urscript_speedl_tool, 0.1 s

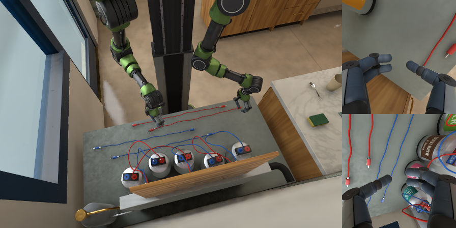R -116 1057 478, 18 91 -37, 61 -40 -68, 27, tips 0 -22 130, 12 22 131, -12 21 131. L 436 1129 607, 6 91 -42, -46 40 79, 27, tips 0 23 130, 12 -22 130, -12 -21 130. Base. Camera 1250, -3 89 46, 100 3 0

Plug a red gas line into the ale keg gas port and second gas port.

speedl(in_tool([-0.019, -0.172, 0.194, 0.43, -0.28, 0.52]), a=5) # right
rq_move(202) # right
set_thumb([0.000, 0.000, 0.000]) # right
set_index([0.000, 0.000, 0.000]) # right
set_middle([0.000, 0.000, 0.000]) # right
speedl(in_tool([-0.088, 0.150, 0.076, -0.43, -0.41, 0.48]), a=5) # left
rq_move(202) # left
set_thumb([0.000, 0.000, 0.000]) # left
set_index([0.000, 0.000, 0.000]) # left
set_middle([0.000, 0.000, 0.000]) # left
set_base([0.000, 0.000, 0.00])
